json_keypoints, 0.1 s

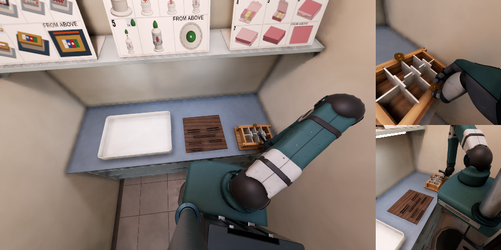R 422 -268 96, 25 19 -95, 43 -90 -6, 15, tips 10 33 123, 23 62 126, 7 63 124. Base. Camera 4 185 964, 47 9 -88, 18 -98 0
{"arm": {"points": [391.7, -290.6, 209.8, 414.6, -252.5, 97.0, 429.5, -283.7, 94.8], "thumb": [9.7, 32.9, 123.2], "index": [22.7, 62.5, 126.3], "middle": [7.0, 62.8, 124.0]}, "base": [0.0, 0.0, 0.000]}

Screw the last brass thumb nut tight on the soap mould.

{"arm": {"points": [391.0, -291.0, 208.7, 416.7, -258.4, 95.6, 426.0, -277.9, 94.1], "thumb": [9.7, 31.8, 123.2], "index": [22.9, 63.5, 126.3], "middle": [7.0, 63.8, 124.0]}}
